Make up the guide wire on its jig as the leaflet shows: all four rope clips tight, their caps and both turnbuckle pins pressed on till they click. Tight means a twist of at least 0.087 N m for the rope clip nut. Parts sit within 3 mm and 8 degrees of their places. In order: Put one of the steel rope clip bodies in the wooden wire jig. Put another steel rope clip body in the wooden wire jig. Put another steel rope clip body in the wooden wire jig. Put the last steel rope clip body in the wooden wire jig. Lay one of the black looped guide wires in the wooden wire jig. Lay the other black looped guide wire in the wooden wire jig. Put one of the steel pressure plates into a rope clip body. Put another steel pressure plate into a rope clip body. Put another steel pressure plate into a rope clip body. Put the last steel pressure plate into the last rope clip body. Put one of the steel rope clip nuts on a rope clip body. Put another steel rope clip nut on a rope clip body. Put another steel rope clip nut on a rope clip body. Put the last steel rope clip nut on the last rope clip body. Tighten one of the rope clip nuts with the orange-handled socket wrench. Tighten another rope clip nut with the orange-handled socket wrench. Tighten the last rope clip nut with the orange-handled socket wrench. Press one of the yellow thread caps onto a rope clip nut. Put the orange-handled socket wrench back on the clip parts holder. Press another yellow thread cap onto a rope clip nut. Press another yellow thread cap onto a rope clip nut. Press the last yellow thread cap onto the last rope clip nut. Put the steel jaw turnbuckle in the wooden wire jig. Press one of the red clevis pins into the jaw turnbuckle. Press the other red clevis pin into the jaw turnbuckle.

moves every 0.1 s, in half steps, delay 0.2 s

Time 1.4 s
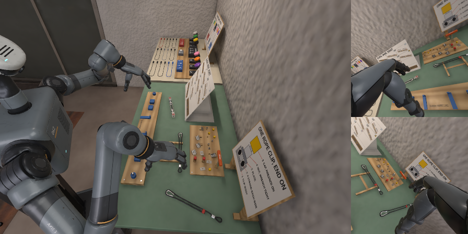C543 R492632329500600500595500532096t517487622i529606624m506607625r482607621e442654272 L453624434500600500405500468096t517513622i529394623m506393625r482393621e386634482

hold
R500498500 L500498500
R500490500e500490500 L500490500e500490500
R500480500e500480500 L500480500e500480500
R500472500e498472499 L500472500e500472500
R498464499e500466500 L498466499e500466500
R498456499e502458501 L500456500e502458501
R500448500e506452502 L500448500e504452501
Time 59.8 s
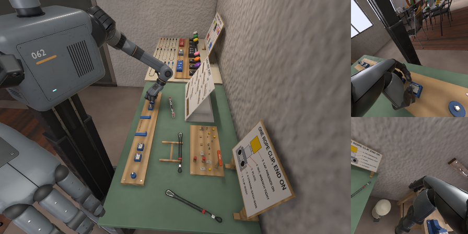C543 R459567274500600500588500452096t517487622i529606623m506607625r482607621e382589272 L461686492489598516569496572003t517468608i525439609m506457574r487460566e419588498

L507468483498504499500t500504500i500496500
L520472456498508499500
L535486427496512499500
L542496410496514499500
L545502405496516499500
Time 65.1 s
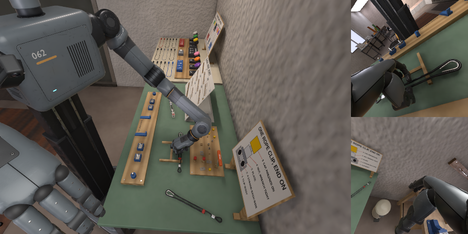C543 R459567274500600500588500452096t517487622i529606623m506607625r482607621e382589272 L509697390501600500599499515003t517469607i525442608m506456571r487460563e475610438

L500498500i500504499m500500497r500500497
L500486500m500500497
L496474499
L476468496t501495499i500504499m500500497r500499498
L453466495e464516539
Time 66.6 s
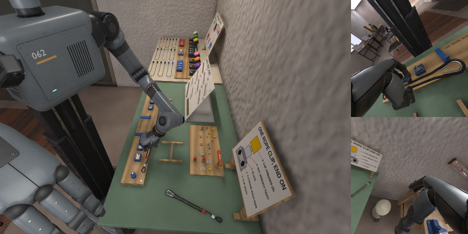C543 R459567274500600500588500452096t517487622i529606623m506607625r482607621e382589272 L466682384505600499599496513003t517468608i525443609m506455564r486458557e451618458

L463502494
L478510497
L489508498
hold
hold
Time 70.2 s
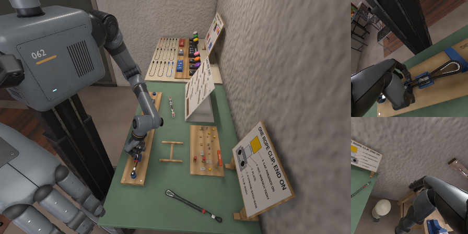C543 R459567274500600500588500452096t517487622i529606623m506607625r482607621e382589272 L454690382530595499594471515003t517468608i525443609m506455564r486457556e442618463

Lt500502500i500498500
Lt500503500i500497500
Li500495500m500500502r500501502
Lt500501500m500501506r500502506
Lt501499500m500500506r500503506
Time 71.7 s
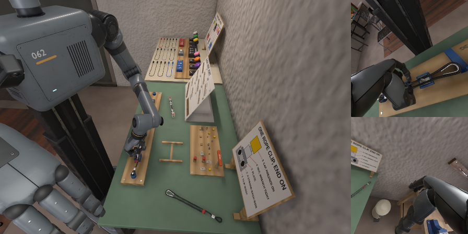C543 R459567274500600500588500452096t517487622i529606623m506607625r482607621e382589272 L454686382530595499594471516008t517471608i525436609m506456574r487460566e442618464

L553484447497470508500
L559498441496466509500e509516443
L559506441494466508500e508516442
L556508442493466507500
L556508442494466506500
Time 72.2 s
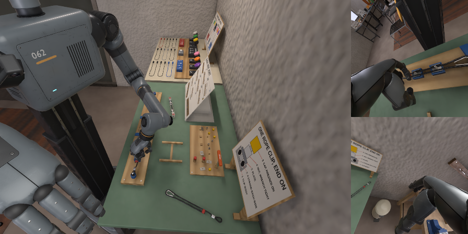C543 R459567273500600500588500452096t517487622i529606623m506607625r482607621e382589272 L466681369523597503589478540009t517471608i525436609m506456574r487460566e446621451

L559508441496464507500
L559510441494464508500
L559510441493466507500
L559510441494466506500e539488456
L558508443494466506500e554480464
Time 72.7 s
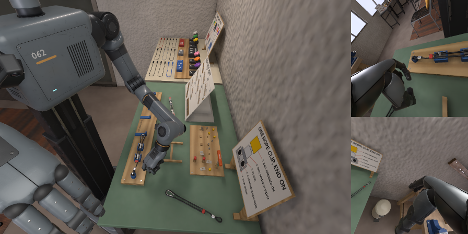C543 R459567274500600500588500452096t517487622i529606623m506607625r482607621e382589272 L482684353514599504573487567009t517471608i525436609m506456574r487460566e452622436

L560508444494466506500e555476465
L560510444493466507500e553474461
L560510444493466507500e545474455
L558510447494466506500e531476451
L549512453495472504500
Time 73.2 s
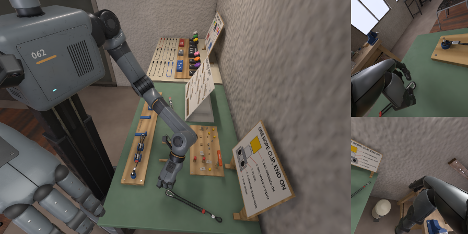C543 R459567274500600500588500452096t517487622i529606623m506607625r482607621e382589272 L497686337505600503549495587009t517471608i525436609m506456574r487460566e466616424

L536512464496480502500
L526514476497486501500
L516512487497492501500
hold
hold
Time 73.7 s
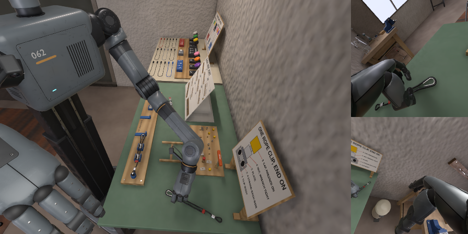C543 R458567273500600500588500452096t517487622i529606623m506607625r482607621e382589272 L507690327501600500530499595009t517471608i525436609m506456574r487460566e469611413

hold
hold
hold
L495512504
L488524507
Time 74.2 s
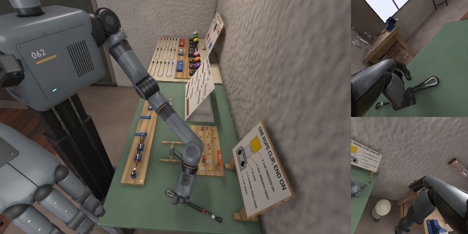C543 R458567274500600500588500452096t517487622i529606623m506607625r482607621e382589272 L508690326501600500530500596009t517471608i525436609m506456574r487460566e469611413

L489528505
L494528501
L500526500
L500522500
L500518500
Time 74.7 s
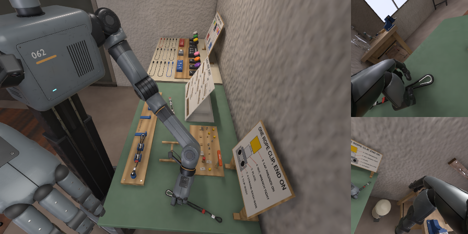C543 R458567274500600500588500452096t517487622i529606623m506607625r482607621e382589272 L506697327501600500529500596009t517471608i525436609m506456574r487460566e469610410

L500512500
L500506500
hold
hold
Lt500501500
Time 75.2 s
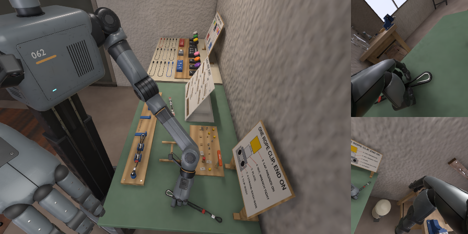C543 R458566274500600500588500452096t517487622i529606623m506607625r482607621e382589272 L506699327501600500529500596009t517471608i525436609m506456574r487460566e469609407

Lt500497500i500503500
Lt500495500i500505500
hold
Li500505500
Lt500502500i500501500
Lt500500499i500502499m500500499r500500499
Lt501498498i500503498m500500497r500500497
Lt501496498i500504498
Lm500500497r500500497
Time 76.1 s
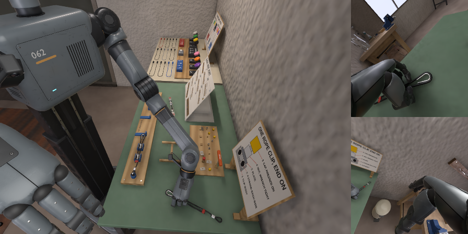C543 R458567274500600500588500452096t517487622i529606623m506607625r482607621e382589272 L506700327501600500529500596003t517468607i525441609m506456574r487460566e469609407

Lm500500497r500500497
Lm500500497r500499498
Lr500499498
L493502507m500500498
L484502513t501496499i500505498m500500498r500499498
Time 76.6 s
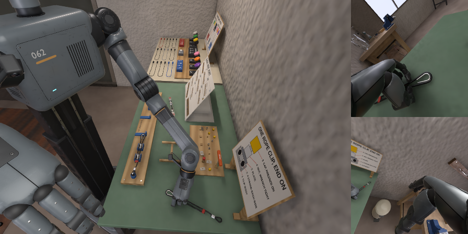C543 R458567274500600500588500452096t517487622i529606623m506607625r482607621e382589272 L506700327501600500529500596003t517468607i525441608m506456569r487460562e469609407

L474500521
L465500527t501495499i500506498m500500497r500499498
L457502531
L453502534t501494498r500499498
L455502535m500499498r500499498
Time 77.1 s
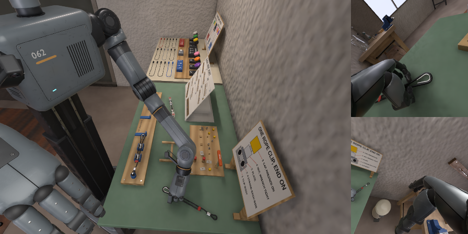C543 R459567274500600500588500452096t517487622i529606623m506607625r482607621e382589272 L500700332501600500529500596003t517468607i525442609m506456566r487458559e463616419

L457502531e479516553
L460502526
L468502522
L474502516
L479502513
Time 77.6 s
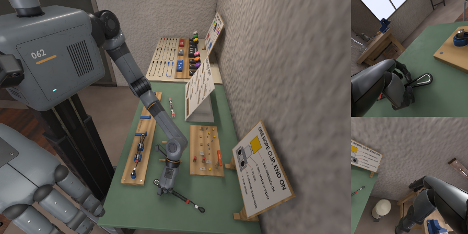C543 R458567274500600500588500452096t517487622i529606623m506607625r482607621e382589272 L489700340501600500529500596003t517468607i525442609m506455563r486457557e457620432

hold
L498502503
hold
hold
Lt501497499i500503498
Lt500501500i500501500
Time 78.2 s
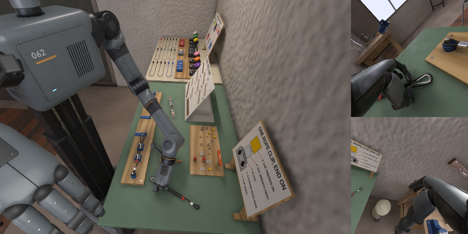C543 R458567274500600500588500452096t517487622i529606623m506607625r482607621e382589272 L486700342501600500530500596003t516468607i525442609m506455563r486457557e455621434

Li500499500
Lt500502500i500498500
Lt500503500i500497500
Lt500504500i500496500
Lt500506502i500493501m500501504r500501504
Lt501505501i501493501m500500506r500501505
Lt501504501i501494501m500500506r500501505
Li500496501m500500506r500501505
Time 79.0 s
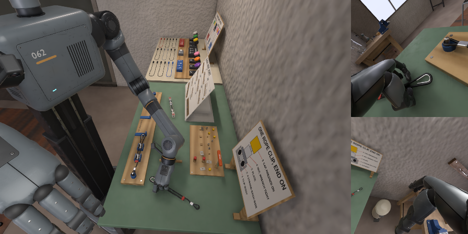C543 R458567274500600500588500452096t517487622i529606623m506607625r482607621e382589272 L486700342501600500530500596011t517473607i526435609m506456567r487458560e455621434

L500502500t501500500i500499500m500501506r500502505
Lt501496499i500504499m500501504
Lt501490497i499509496m500500499r500500499
Lt501486495i499514494m500500497r500500497
Lm500500497
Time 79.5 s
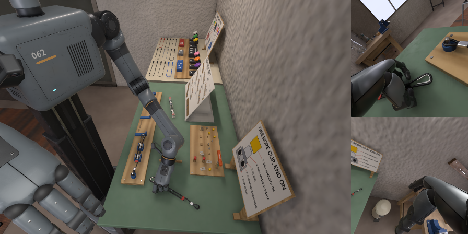C543 R458567274500600500588500452096t517487622i529606623m506607625r482607621e382589272 L486700342501600500530500596008t518471606i525437607m506456574r487460566e455621434

L501488498t499505502i500497503m500500503r500500503
L504470498t500503501i500500501m500500502r500500502
L521460490t501501500i500501500m500500498r500499498
L545460477t500501501i500497501m500500501r500500501
L559466470
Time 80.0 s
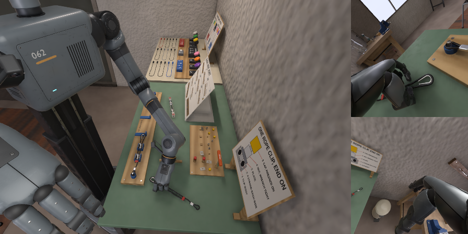C543 R458566274500600500588500452096t517487622i529606623m506607625r482607621e382589272 L487695341501600500530500596006t518470607i525440608m506456573r487459565e457620435

L548480475
L523492487
Li500499500m500500501
hold
L498500503
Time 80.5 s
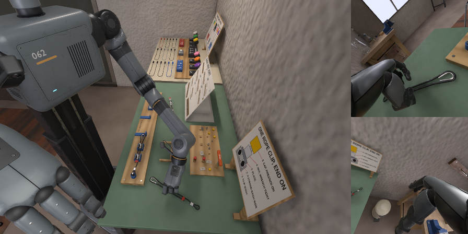C543 R459567273500600500588500452096t517487622i529606623m506607625r482607621e382589272 L497690336501600500530500595008t517471608i525436609m506456575r487460566e463617429

hold
hold
L512500493
L522500489
L525498488
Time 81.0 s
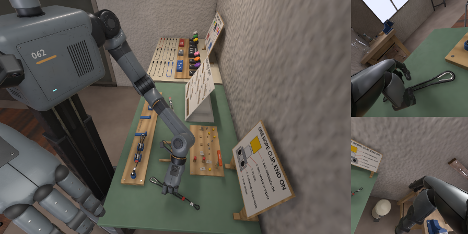C543 R459567274500600500588500452096t517487622i529606623m506607625r482607621e382589272 L497690336501600500530500596009t517471608i526436609m506456575r487460566e464617428

L521498490
L512500493
hold
hold
hold
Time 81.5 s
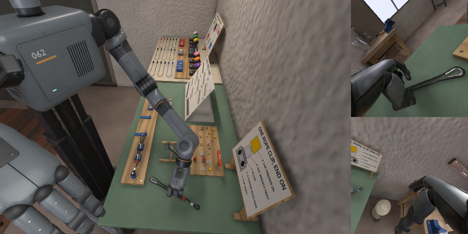C543 R459567274500600500588500452096t517487622i529606623m506607625r482607621e382589272 L502690334501600500530500596009t517471608i526436609m506456575r487460566e466615424

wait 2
L497508501
L493516503
L491522503
L492522502500502500500
L494522501
